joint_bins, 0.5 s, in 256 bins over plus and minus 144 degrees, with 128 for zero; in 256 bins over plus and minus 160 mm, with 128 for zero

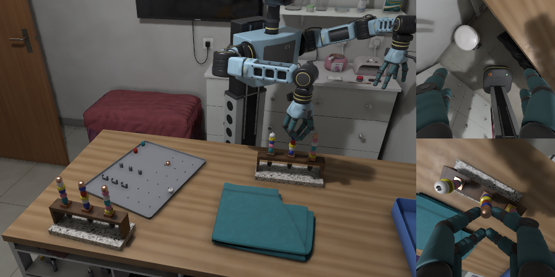R joints 111 48 -106 76 -77 93 134, 551 -309 1043, -1 0 -100, 29 96 0, 11, tips 19 -13 130, 19 15 131, -19 6 127, -19 -6 127. L joints 114 27 -95 63 -74 104 -54, 562 185 1140, 0 0 -100, 0 -100 0, 112, tips 19 66 131, 19 -66 131, -19 -66 131, -19 66 131. Torso joints 691. Base. Camera 1245 -1132 1657, -72 47 -52, 55 84 0

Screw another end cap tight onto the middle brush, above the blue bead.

129 129 126 129 129 127 141 0 128 128 128 128 128 128 128 128 128 128 128 128 128 128 128 128 128 128 128 255 128 128 128 128 128 128 128 128 128 128 128 128 129 128 128 128
